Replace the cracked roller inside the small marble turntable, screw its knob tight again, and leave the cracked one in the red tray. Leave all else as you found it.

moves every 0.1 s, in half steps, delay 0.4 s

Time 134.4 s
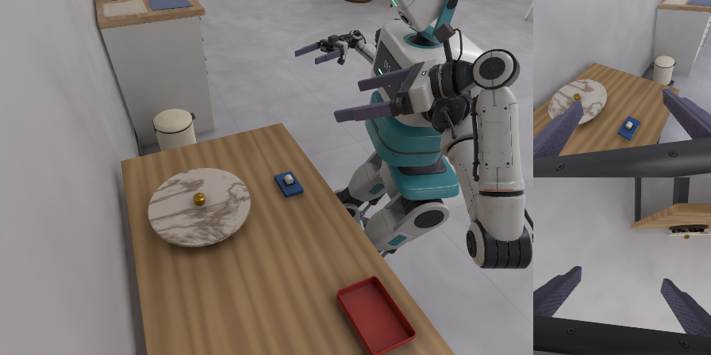C544 R536651582416507446552484416128e640669565 L543597412426550546551497586128e601623336

hold
R500494500 L500494500
R500482500e500482500 L500482500e500480500
R500466500e500464500 L500464500e500466500
R500454500e500454500 L500452500e502452499
R500448500e500454503 L500448500e506446498
R500450500e500456503 L500452500e504450499
R500458500e500458500 L500458500e500460500
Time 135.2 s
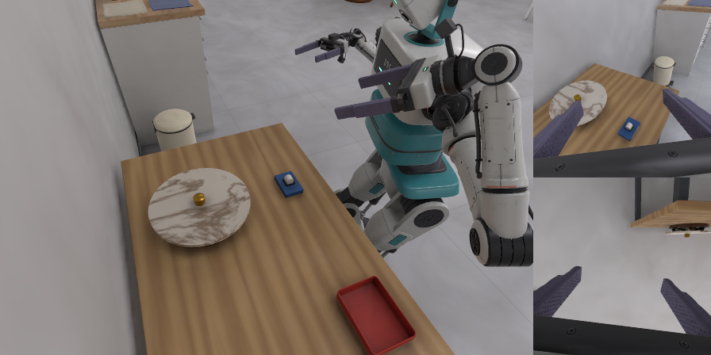C544 R536646582416507446553484416128e640665565 L543593412426550546551497586128e602618336

R500470500e500462494 L500470500e490476503
Re500478494 Le490492503
hold
hold
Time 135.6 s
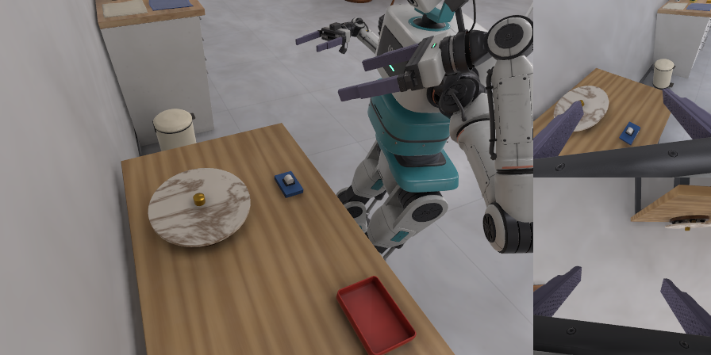C544 R536636583416507446552484416128e640655566 L543582412426550546551497586128e603607336

L500498500
hold
B501500500
B510500498
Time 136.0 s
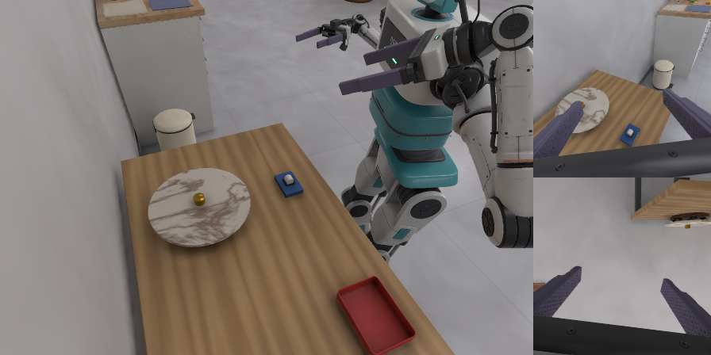C544 R536634582416507446552484416128e640652565 L543581412426550546551497586128e601607336

B525500494
B538500491
B543500489
B538499491
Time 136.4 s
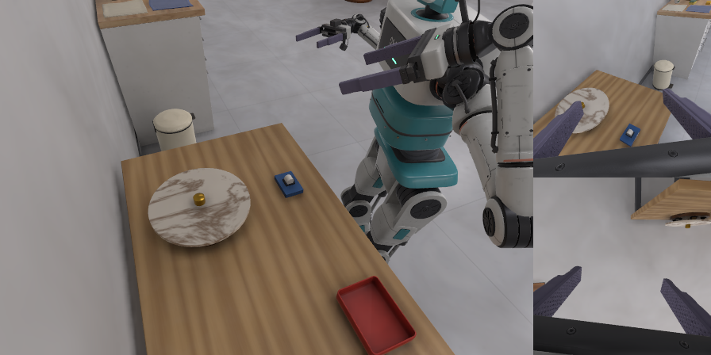C544 R536634583416507446552484416128e639652565 L542580412426550546551497586128e600606336

B524499494
hold
hold
hold
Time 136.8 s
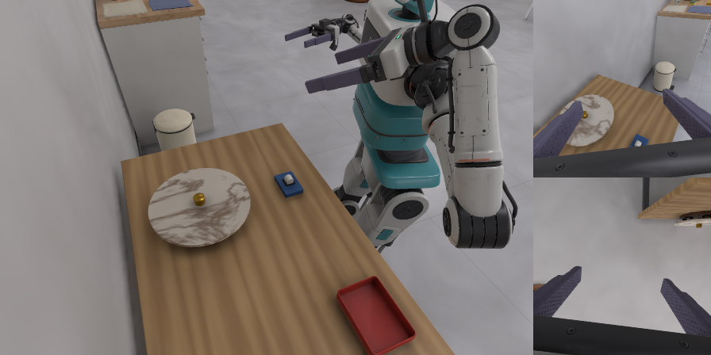C544 R521634584415507449550484415128e625652564 L522581413428550548554497584128e579606336

hold
hold
hold
hold
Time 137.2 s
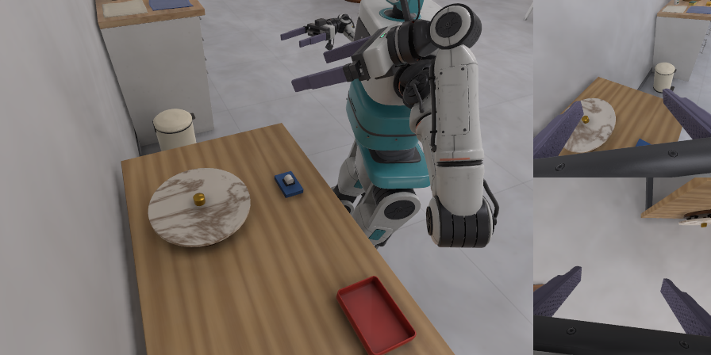C544 R520634584414507449550484415128e623652564 L521581414428550548554497584128e577606336

hold
R494502500
R487502497
R478504495
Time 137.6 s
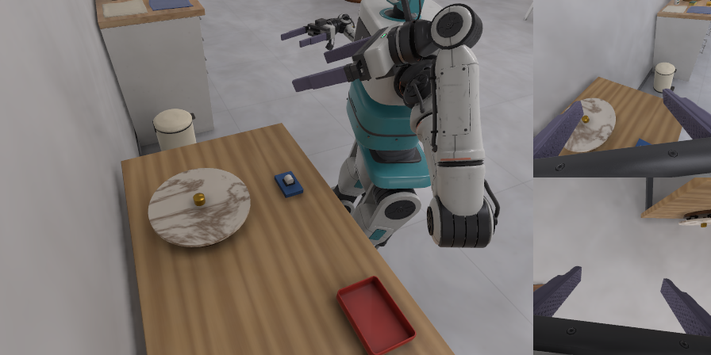C544 R520634584414507449550484415128e623652564 L521581414428550548554497584128e577606336

R469506492500500503500
R460508489
R452510486500498503500
R443508482500498503500
R435508479500498503500
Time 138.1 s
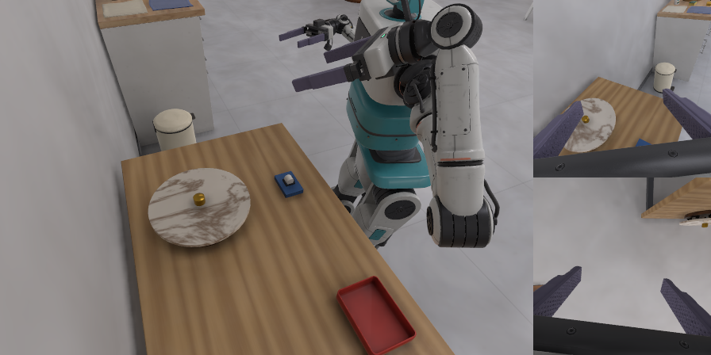C544 R516635584414507449550484415128e621654564 L521581414428550548554497584128e577606336

R427508472503498503500e450518508
R419506466504498505500
R411502460504498505500
R409500454507498505500
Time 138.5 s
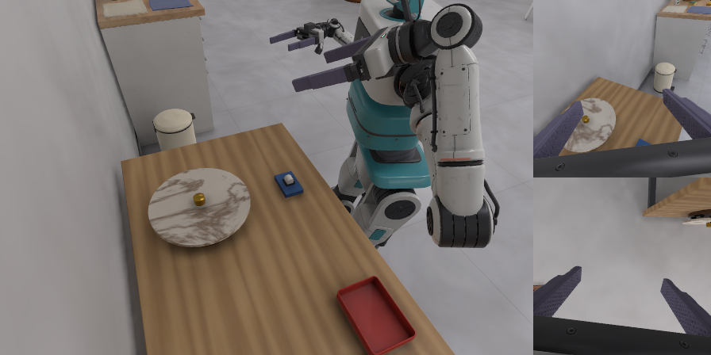C544 R505637580415504448551485415128e614656567 L520581414428550548554497584128e577606336

R407496448511498507500
R406492438512496508500
R405486431513496510500
R409482425515496511500
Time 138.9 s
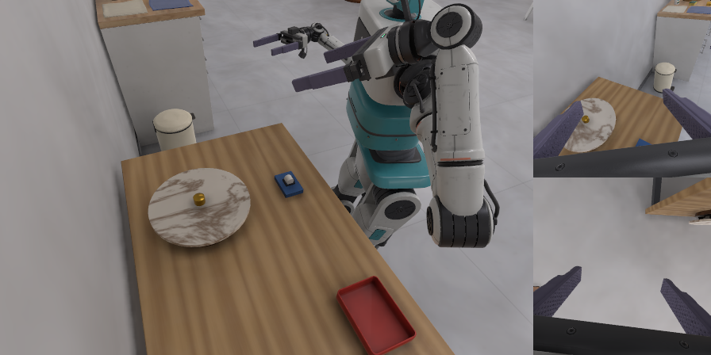C544 R487638572416503446554489416128e601659569 L520581414428550548554497584128e577606336

R414482416517496511500e434494511
R422482407516496513500e437490512
R429480400517494514500e437490506
R437480391517494517500e436490502
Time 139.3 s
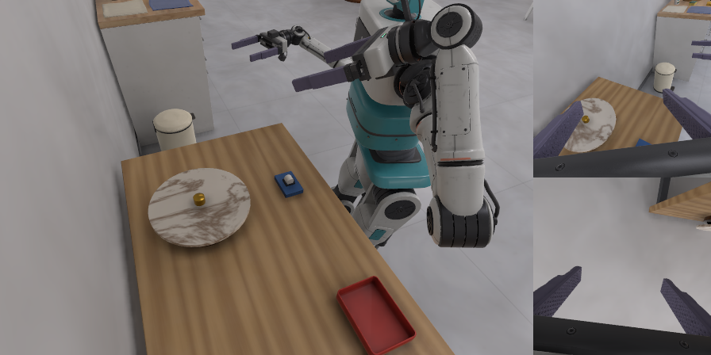C544 R466636558418502443557501418128e585660571 L520581414428550548554497584128e577606336

R445482384517492517500e440488501
R456484380518492519500e442484499
R466484379520492520500e443482498
R476486379520490520500e443480498
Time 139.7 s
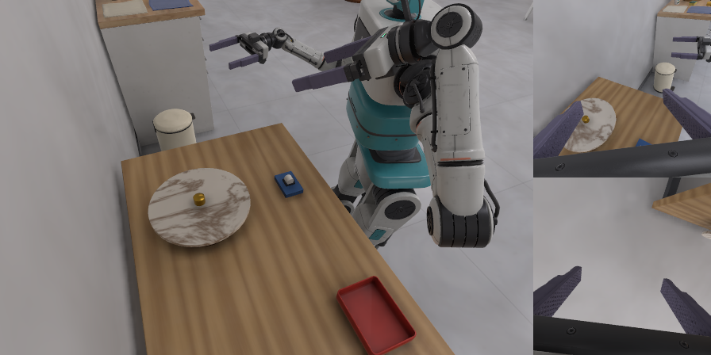C544 R449631538420502440559517421128e571658573 L520581414428550548554497584128e577606336

R486488378521488522500e443478498
R493492380521490524500e446474498
R502494384522490526500e449472498
R511496392522488526500e450470500
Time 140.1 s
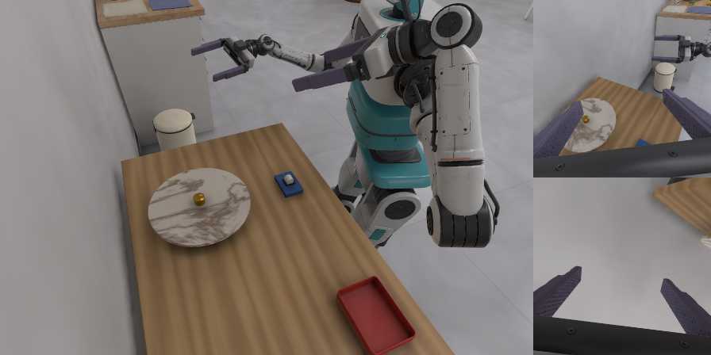C544 R440628512424499435560536429128e558654572 L520581414428550548554497584128e577606336

R519502398522488526500e453468500
R522506405522488529500e456466500
R529510413522488529500e459464501
R532514423522488529500e460464502
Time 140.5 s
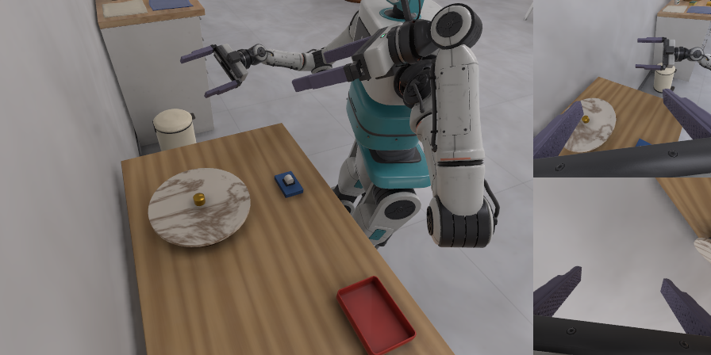C544 R439626489429497430557555439128e549650572 L520581414428550548554497584128e577606336

R536518431522486529500e463462502
R536522441520486527500
R538524449519488526500e470460504
R538526458518488524500e474464503
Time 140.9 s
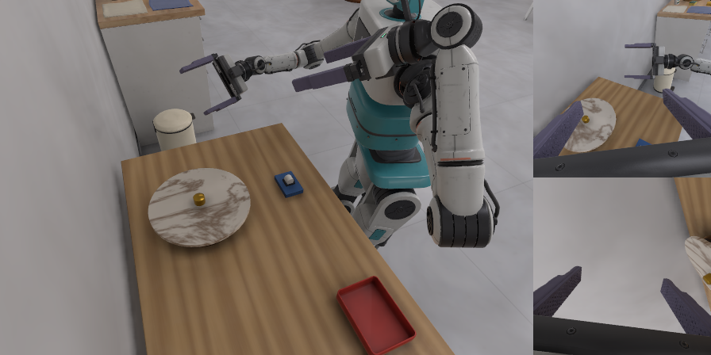C544 R444627466437494423546578457128e538642571 L520581414428550548554497584128e577606336

R537528466516486523500e474464503
R536530475516486523500e475462505
R536530480515488521500e480466504
R532528486514488520500e481468503
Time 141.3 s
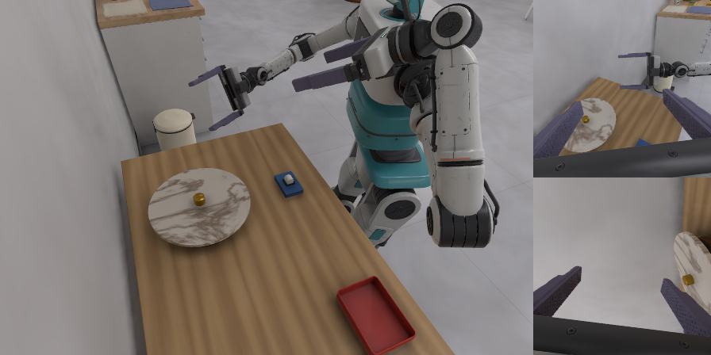C544 R452632454446494416531591473128e532634572 L520581414428550548554497584128e577606336

R529528491513488518500e484470503
R527526495510490515500e486472502
R524524498509490514500e488474502
R520522502509492511500e491480502
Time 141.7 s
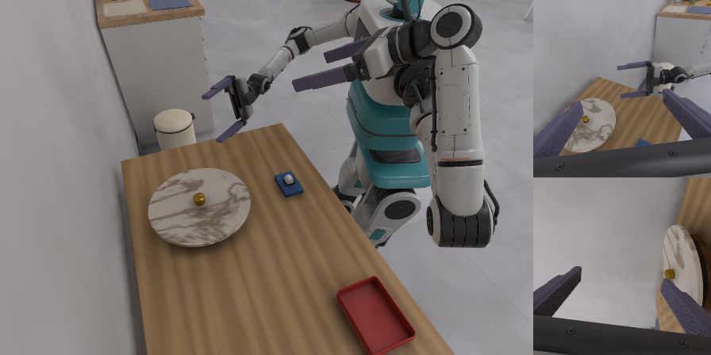C544 R459638449453495412519597485128e528629572 L520581414428550548554497584128e577606336

R517520501508492509500e491480502
R515518503506494508500e493484501
R510512502505494506500
R507510502504496505500
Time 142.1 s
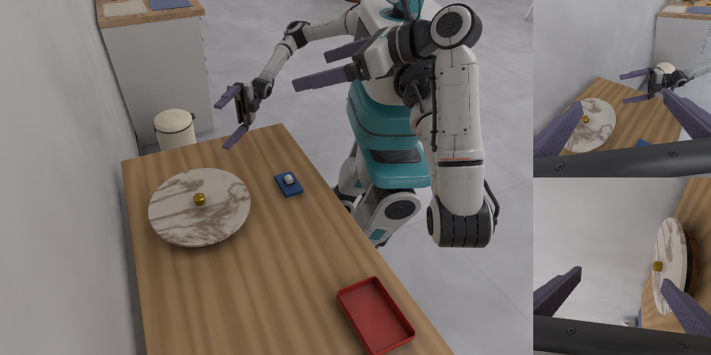C544 R465644448462497408506600495128e525622573 L521581414428550548554497584128e577606336

R506504500
hold
hold
hold
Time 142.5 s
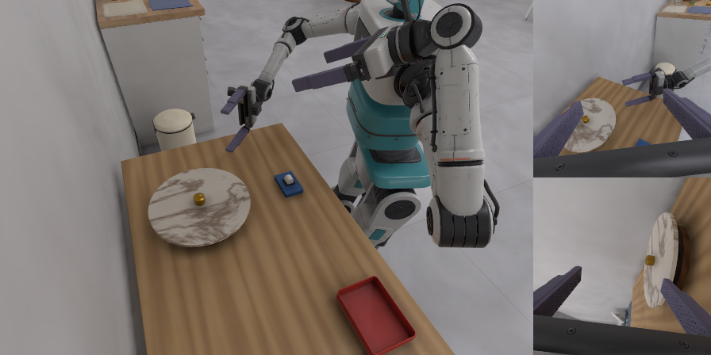C544 R468648449466500406501600499128e524620573 L520581414428550548554497584128e577606336

R500504500500500500468 L488498495497506503460
R500510500 L473496489492514506460
R500518500 L446496483485526510460
R498522501 L424498478477534516460
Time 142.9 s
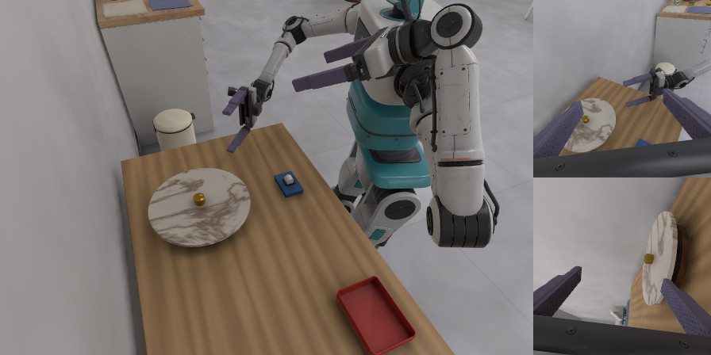C544 R468648449466500406500600500128e524620573 L520581414428550548554497584128e577606336

R500524500 L408508478471542519460
R500524500 L404520482470544520462e518450490
R500518500 L422526488474534516500
R500508500 L447524493482522513500e506460495
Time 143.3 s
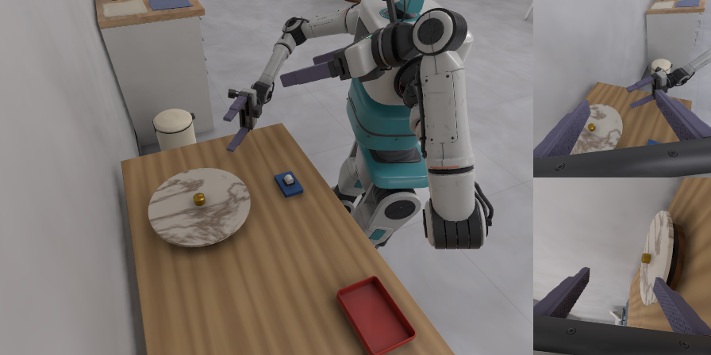C544 R468652449466500406500600500096e524621573 L510580410434550556568510572088e576608336

R500504500 L458520496486518512500e465502506
L457520499486518509500e439528512
R500504500 L453528500484520509500e427532519
R500502500 L440548506475530513500
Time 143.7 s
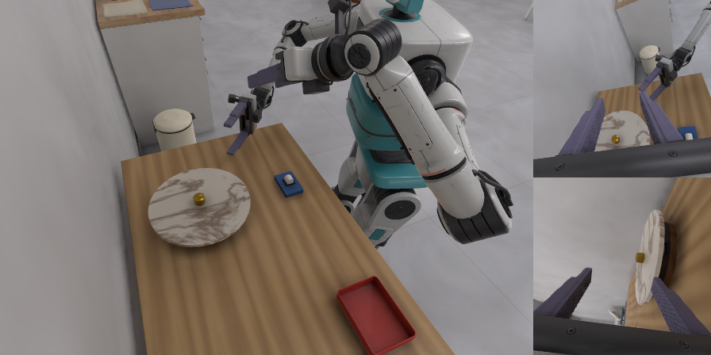C544 R468655449466500406500600500096e524623571 L493585407444555562582530549050e579598335

L425570513466540516500
L422586519462546517500
L429592521459550516500
L439598520456552516500
